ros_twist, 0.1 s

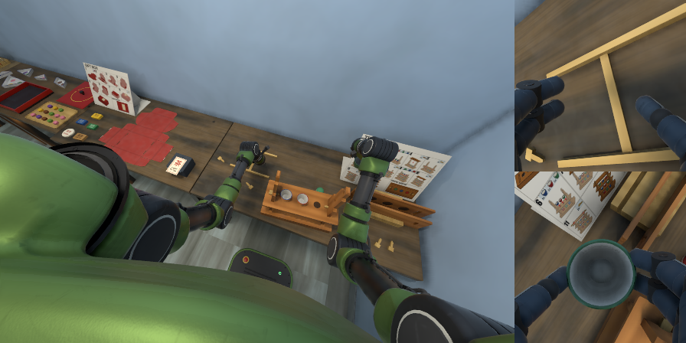R 659 -271 1078, 24 -36 -90, -80 -60 3, 47, tips 0 -32 145, 12 33 147, -12 31 147. L 685 231 866, 62 26 -74, -31 -79 -54, 63, tips 0 41 145, 12 -40 147, -12 -40 147. Base. Camera 100 23 1720, 48 17 -86, 33 -94 0

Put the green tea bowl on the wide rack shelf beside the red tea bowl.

right_twist: {linear: {x: -0.014, y: 0.021, z: -0.007}, angular: {x: 0.00, y: 0.00, z: 0.00}}
right_gripper: {position: 0.032}
right_thumb: {thumb_x: 0.000, thumb_y: 0.000, thumb_z: 0.000}
right_index: {index_x: 0.000, index_y: -0.008, index_z: -0.010}
right_middle: {middle_x: 0.000, middle_y: -0.012, middle_z: -0.010}
left_twist: {linear: {x: -0.004, y: -0.001, z: 0.003}, angular: {x: 0.00, y: 0.00, z: 0.00}}
left_gripper: {position: 0.063}
left_thumb: {thumb_x: 0.000, thumb_y: 0.000, thumb_z: 0.000}
left_index: {index_x: 0.000, index_y: 0.000, index_z: 0.000}
left_middle: {middle_x: 0.000, middle_y: 0.000, middle_z: 0.000}
cmd_vel: {linear: {x: 0.000, y: 0.000}, angular: {z: 0.00}}
